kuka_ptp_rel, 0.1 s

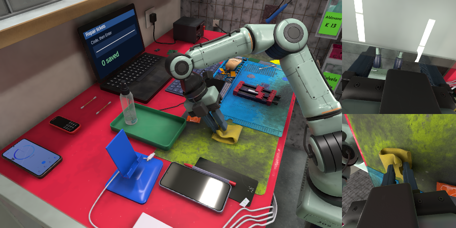R joints -28 -43 -68 95 -25 106 -54, -21 -478 31, -10 56 -82, 14 -81 -57, 20. L joints -45 28 -3 65 -23 90 41, 361 -41 97, 0 0 -100, 0 -100 0, 94. Torso joints 59. Camera 509 -347 522, -67 -37 -64, -47 88 -2

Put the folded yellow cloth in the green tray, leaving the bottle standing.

R: PTP_REL {A1 0.38, A2 0.36, A3 0.85, A4 -1.09, A5 -0.16, A6 0.34, A7 -0.25}
